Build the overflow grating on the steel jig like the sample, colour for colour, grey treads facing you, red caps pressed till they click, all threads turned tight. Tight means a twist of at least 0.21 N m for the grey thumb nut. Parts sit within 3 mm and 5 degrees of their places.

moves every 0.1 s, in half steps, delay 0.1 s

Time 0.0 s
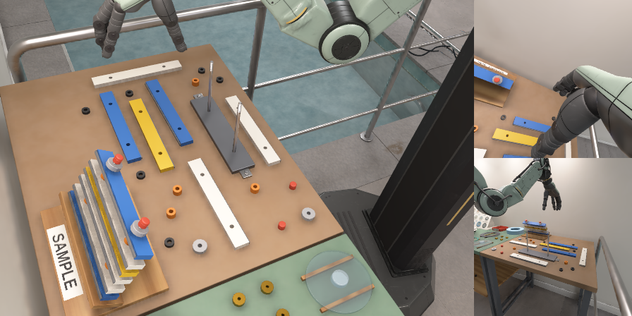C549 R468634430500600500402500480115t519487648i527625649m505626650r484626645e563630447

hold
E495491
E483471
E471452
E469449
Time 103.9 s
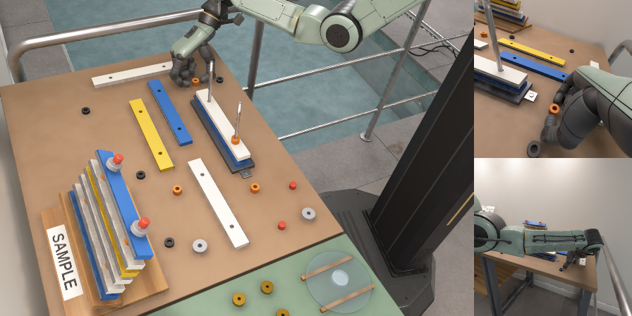C549 R489709493516593467410500457013t523533629i523578631m508552589r487548580e577649484

Ri500495500
Rt499502500i500495500
Rt499502500i500495500
Rt499499500i500499500
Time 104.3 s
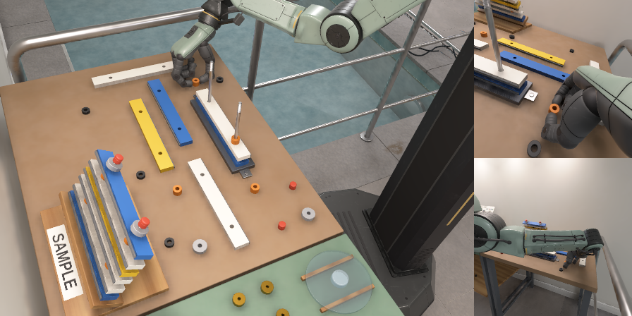C549 R490709493516593467410500457008t523536628i524573631m508552589r487548580e577649484

Rt500501499i501498498m500500498r500500498
Rt500503499i501497498m500500496r500500496
hold
Rt500503500m500500496r500500496
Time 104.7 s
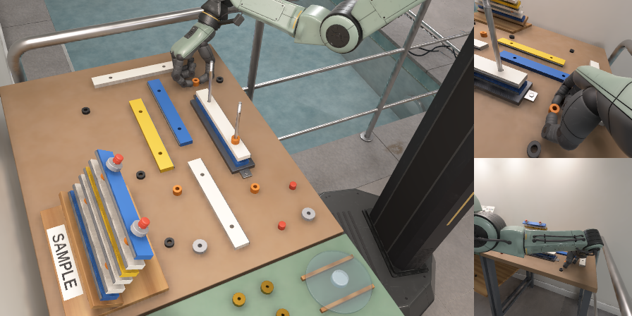C549 R489709493516593467410500457006t523537627i525572630m508552587r487548578e577649484

Ri500496499m500500496r500500497
Rm500500496r500500497
Rt500503500m500500496r500501497
R500498498
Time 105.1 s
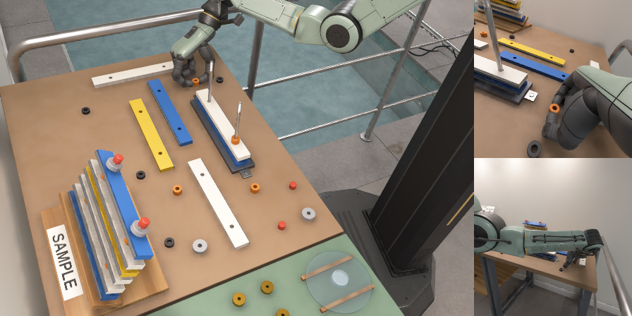C549 R489709493516593467410500457006t523537628i524571630m508553582r487548573e577649484

R500488498m500500496r500501497
R502466492r500501497
R507438483t500501499i500498499m500501499r500501498
R512416470m500501502r500501501
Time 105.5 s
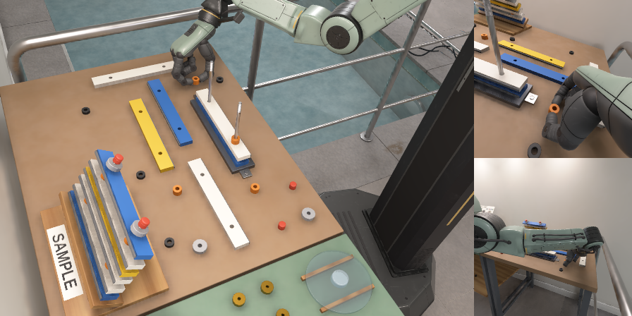C549 R490706492516593466410500457006t523537628i524571630m508553577r487550570e578650483

R515402458t500502499m500500503r500500502
R519394449i500497499
R521392445496498497500
R523398439496498497500t501503499i501496498m500500499r500500499
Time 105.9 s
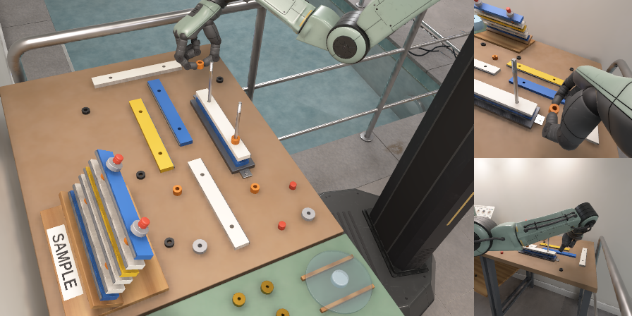C549 R493685484515593467410500457006t522537628i524572631m508553580r487550571e582653478

R524412431m500501497r500501498
R522436431498500498500
R518464442t501504499i501495498m500501498r500501498
R512488460m500500499
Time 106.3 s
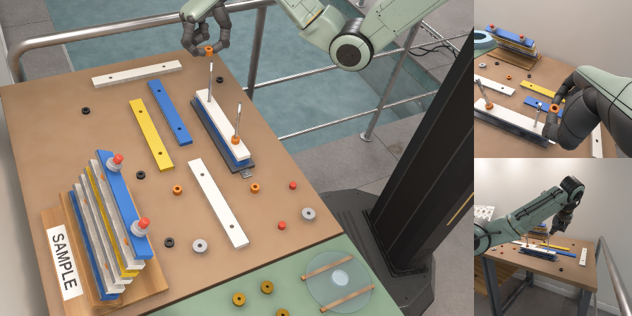C549 R498666470516593467410500457006t523537628i524571630m508554577r487551569e583655473

R504504480
R501508494i500496499m500500499
Rt500502499i500498499m500500501r500500501
R500500500i500498499m500499503r500499503
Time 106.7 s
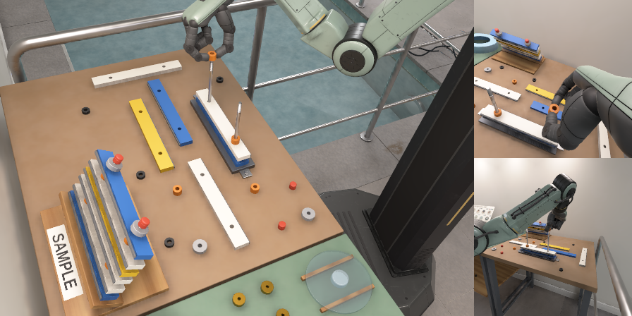C549 R499666464517593466410500457006t523537628i524571631m508554576r487551568e584656471

Rm500499504r500499504
Rm500499504r500499503
hold
hold
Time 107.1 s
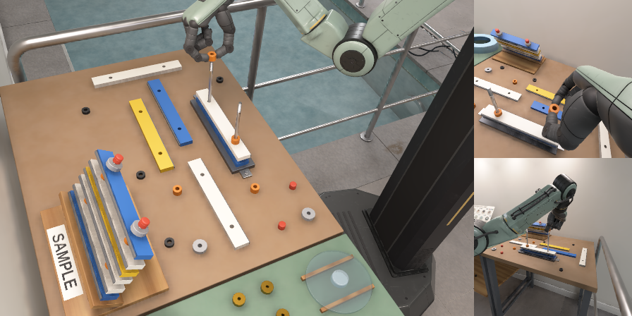C549 R499666464517593466410500457006t523537628i524572631m508553580r487550572e584656471

hold
R500504500
R500508500
R502512500
R502518500
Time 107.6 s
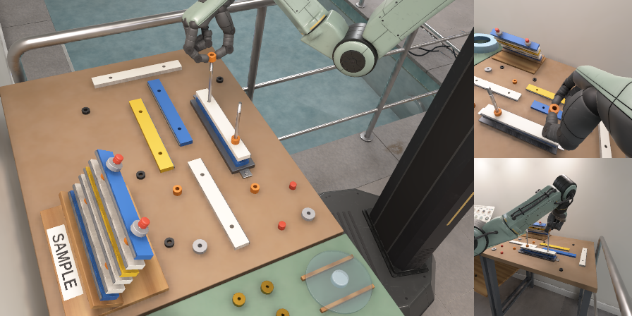C549 R499666464517593466410500457006t523537628i524572631m508552581r487550572e584656471

R500532498
R500548498
R500562500
R500570502
